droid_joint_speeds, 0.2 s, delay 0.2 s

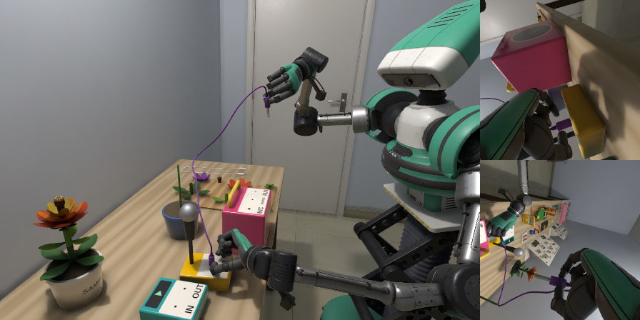R joints 86 23 -42 113 55 -77 -43, 531 30 425, 88 6 -48, -7 100 0, 2, tips 17 34 106, 20 58 107, 6 45 63, -10 43 56, -22 42 50. L joints 32 36 -18 83 100 -45 -137, 655 214 59, 90 -17 -40, 16 99 -5, 16, tips 17 -25 106, 17 -68 108, 6 -44 66, -10 -42 58, -22 -41 52. Torso joints 212. Base. Camera 584 790 527, 1 -94 -33, -100 -1 1

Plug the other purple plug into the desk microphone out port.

[-0.22, -0.10, -0.26, -0.02, -0.36, 0.23, 0.08, 1.00, 0.000, 0.000, 0.000, 0.000, 0.000, 0.000, 0.000, 0.000, 0.000, 0.000, 0.000, 0.000, 0.000, 0.000, 0.000, -0.29, 0.52, 0.29, 0.67, 0.12, 0.00, 0.47, 0.81, 0.000, 0.000, 0.000, 0.000, 0.000, 0.000, 0.000, 0.000, 0.005, 0.000, -0.003, 0.011, -0.005, -0.003, 0.006, -0.004, 0.000, 0.000, 0.00]
